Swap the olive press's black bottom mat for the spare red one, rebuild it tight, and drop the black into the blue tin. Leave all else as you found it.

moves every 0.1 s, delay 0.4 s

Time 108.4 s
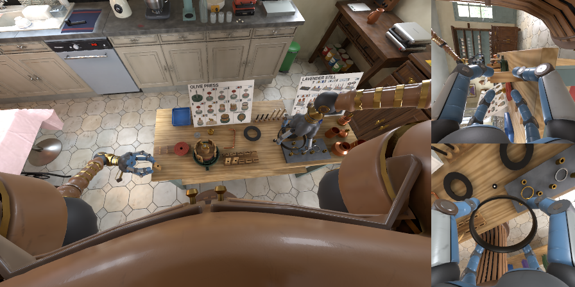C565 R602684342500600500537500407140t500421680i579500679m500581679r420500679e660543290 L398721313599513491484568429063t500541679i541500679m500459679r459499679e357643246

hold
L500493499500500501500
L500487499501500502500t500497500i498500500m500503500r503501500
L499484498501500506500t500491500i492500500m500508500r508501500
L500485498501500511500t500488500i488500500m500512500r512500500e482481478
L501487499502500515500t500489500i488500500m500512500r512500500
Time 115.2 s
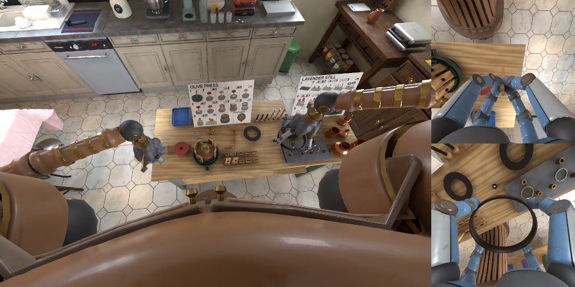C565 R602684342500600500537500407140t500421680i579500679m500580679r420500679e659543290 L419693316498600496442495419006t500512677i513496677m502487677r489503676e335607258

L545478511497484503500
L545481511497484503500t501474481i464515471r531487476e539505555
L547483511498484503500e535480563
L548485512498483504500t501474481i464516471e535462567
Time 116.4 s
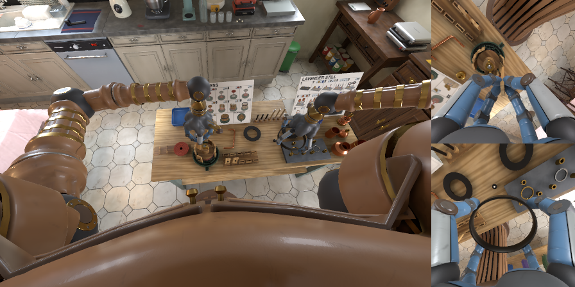C565 R602684341500600500537500407140t500421680i579500679m500580679r420500679e659543289 L479668331491598480517482403006t500512677i513497677m502487677r489503676e380601327

L538531509499484504500t502473480e543515506
L532538508500484505500t502473480
Rt499518499i466504496r537504495 L524544506500484505500t502473480i464521470r531482476
L517547504500484505500t502473480
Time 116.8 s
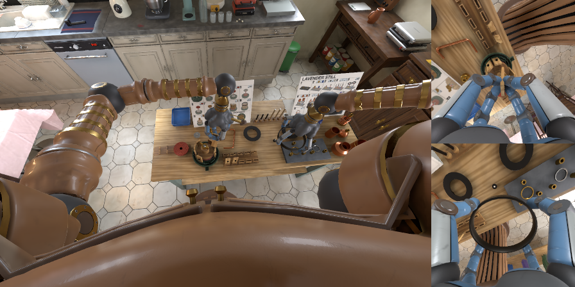C565 R601684341500600500537500407140t500421680i579500679m500580679r420500679e659543289 L501673337489596475542481411006t500512677i513497677m502487677r489503676e402604337

L511549502501485505500t502473480e522520492
L506547501501486505500t502473480m491536472r531481476e519518492
L502537500501491503500t502473480e512514493
L500524499501496501500t502473480
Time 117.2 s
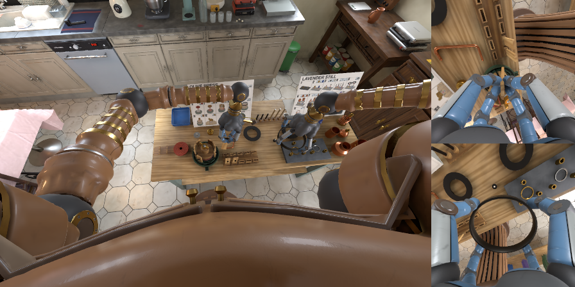C565 R601683341500600500537500407140t500421680i579500679m500580679r420500679e658543289 L514690340487594469564484425006t500512677i513497677m502487677r489503676e420612338

L499511499t502473479i464521469m491536471r531480475
L498503499t502473479
Lt502473480m490536471r530480476
Lt502473480
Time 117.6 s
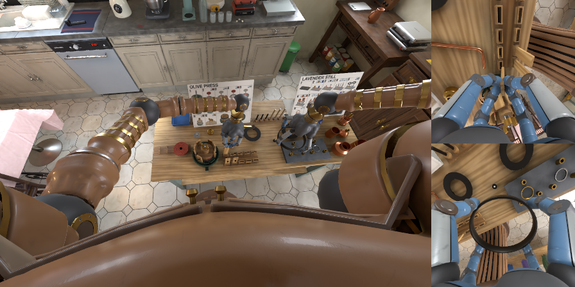C565 R601684341500600500537500407140t500421680i579500679m500580679r420500679e658543289 L517708341486593467577489437006t500512677i513497677m502487677r489502676e428620334

Lt502473480r530479476
L500499499t502473480
L501499499500501499500t502473480
L502498499t503473480
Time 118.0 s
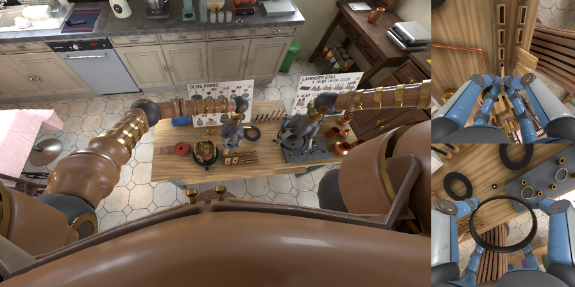C565 R601684341500600500537500407140t500421680i579500679m500580679r420500679e658543289 L517710341487594467577489437006t500512677i513497677m502487677r489502676e429621334

L502498499500502499500t503473480m489536471
L501501498t503473480
L500504496t503473480
L499505496t503473480
L499504498t503473480
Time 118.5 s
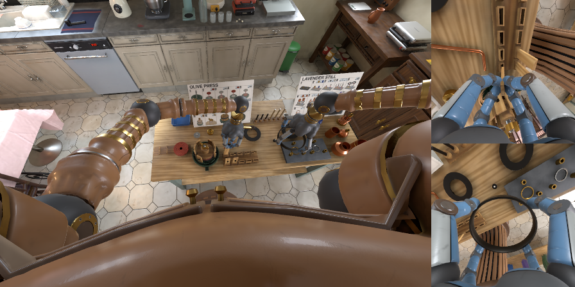C565 R601684341500600500537500407140t500421680i579500679m500580679r420500679e658543289 L517710341487594467576488436006t500512677i513497677m502487677r489502676e429621334

L500502500t503473480
L502500502t503473480m488536471
L503500503t503473480
L502500502501500499500t503473480
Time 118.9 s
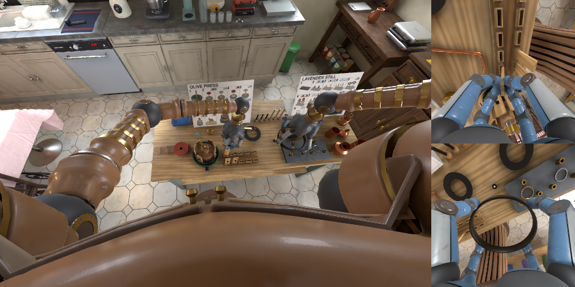C565 R601684341500600500537500407140t500421680i579500679m500580679r420500679e658543289 L518711341487594467575488435006t500512677i513497677m502487677r489502676e429622333

L495500499503500493500t503473480
L487499494506500487500t503473479
L487498489510500488500t503473479e457507490
L491499484514500494500t503473479
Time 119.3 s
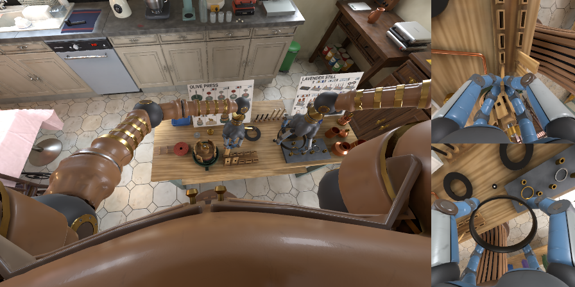C565 R601684341500600500537500407140t500421680i579500679m500580679r420500679e658543289 L519712342487594467575488435006t500512677i513497677m502487677r489502676e431622333

L496500482516500499500t503473480
L499502483515500501500t503473480m487536471
L500503489510499501500t503473480
Lt503472480
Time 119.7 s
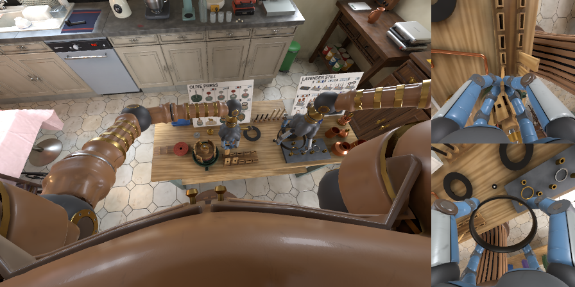C565 R601683341500600500537500407140t500421680i579500679m500580679r420500679e658543289 L516712340500597476573484434006t500512677i513497677m502487677r489502676e417625330

L498503498t503472480
Lt503472480
Lt504472479
L498500499499500501500t504472479m486536470
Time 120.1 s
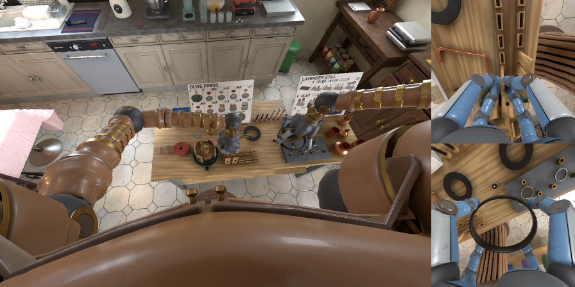C565 R601684341500600500537500407140t500421680i579500679m500580679r420500679e658543289 L516711336501600497574497432006t500512677i513497677m502487677r489502676e412625329

L498497500498500501500t504472479
L498494504495500500500t504472479i464521470r531479475e503494504
L497491507491500500500t504472479
L497494510487500501500t504472479
